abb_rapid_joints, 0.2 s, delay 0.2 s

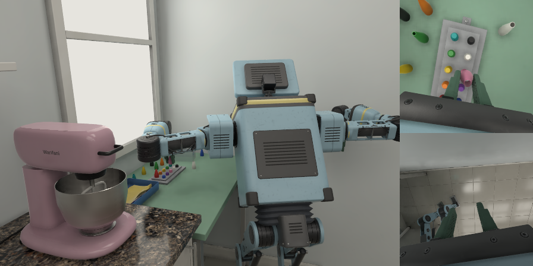R joints 118 109 -76 142 99 -97 48, 262 -434 116, 0 0 -100, -25 -97 0, 42. L joints 123 120 -90 134 94 -78 -11, 285 488 85, 24 -11 -96, -41 -91 0, 24. Torso joints 363. Base. Camera -1231 402 609, 97 -5 -24, -6 -100 -3
T_ROB_R: MoveAbsJ [117.7,108.9,-76.2,141.7,99.5,-96.7,47.8], vmax, fine, tool0;
T_ROB_R: g_MoveTo 42.3;
T_ROB_L: MoveAbsJ [123.3,120.4,-89.5,134.0,93.9,-78.4,-10.7], vmax, fine, tool0;
T_ROB_L: g_MoveTo 24.5;
Set_torso [363.5];
Set_base [0.0,0.0,0.0];

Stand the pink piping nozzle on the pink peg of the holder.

T_ROB_R: MoveAbsJ [117.8,108.9,-76.2,141.7,99.6,-96.8,47.8], vmax, fine, tool0;
T_ROB_L: MoveAbsJ [122.8,120.5,-90.5,134.0,93.2,-77.3,-10.8], vmax, fine, tool0;
T_ROB_L: g_MoveTo 20.6;
